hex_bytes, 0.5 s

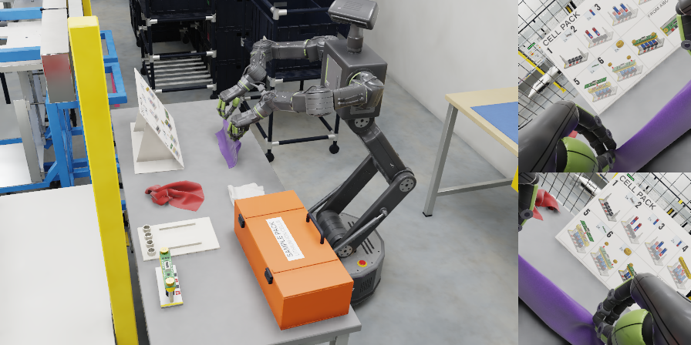R -101 1152 2167, -19 98 -9, -89 -21 -41, 0, tips 16 47 122, 23 54 124, 6 55 125, -10 43 56, -22 42 51. L -52 1151 1984, -20 98 -1, 97 20 11, 0, tips 16 -43 122, 23 -55 124, 6 -53 124, -10 -43 56, -22 -42 51. Base. Camera 1257, 2 55 83, 100 -3 0

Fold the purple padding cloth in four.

8346B989C728811802FFF80080080080080080080080080080080080080080080082B94F8998C47ED805FFF800800800800800800800800800800800800800800800800800800
